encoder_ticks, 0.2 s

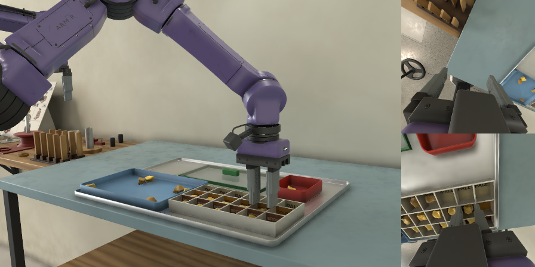R joints 142 29 -55 91 37 -56 -41, 318 -658 47, 0 0 -100, -30 -95 0, 29. L joints 136 -9 28 56 16 -97 57, 586 38 230, 0 0 -100, 0 -100 0, 94. Torso joints 684. Base. Camera -494 -815 327, 93 33 -17, 33 -94 -3
3668,2375,1426,3082,2468,1416,1579,29,3594,1951,2362,2691,2229,949,2700,94,684,0,0,2048

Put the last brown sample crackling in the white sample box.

3670,2370,1426,3086,2468,1415,1581,36,3594,1951,2362,2691,2229,949,2700,94,684,0,0,2048
